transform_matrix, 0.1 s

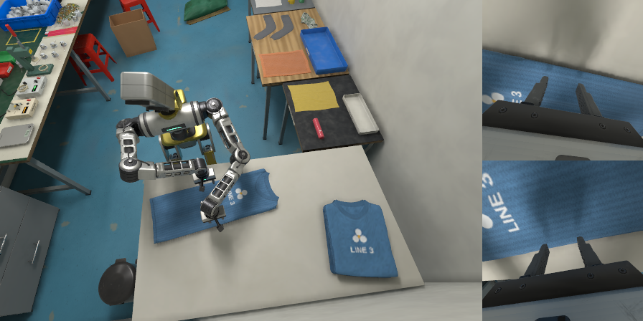R 341 82 843, 0 0 -100, 0 -100 0, 55. L 546 86 841, 0 0 -100, 1 -100 0, 55. Base. Camera 868 181 1981, -47 9 -88, 27 96 -4
right matrix: 1.000 0.002 -0.001 0.341 0.002 -1.000 0.002 0.082 -0.001 -0.002 -1.000 0.843; gripper: 0.055
left matrix: 1.000 0.010 -0.005 0.546 0.010 -1.000 -0.003 0.086 -0.005 0.003 -1.000 0.841; gripper: 0.055
base: 0.000 0.000 0.000

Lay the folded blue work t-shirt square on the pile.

right matrix: 1.000 0.002 0.000 0.341 0.002 -1.000 0.003 0.082 0.000 -0.003 -1.000 0.831
left matrix: 1.000 0.010 -0.006 0.545 0.010 -1.000 -0.002 0.086 -0.006 0.002 -1.000 0.829
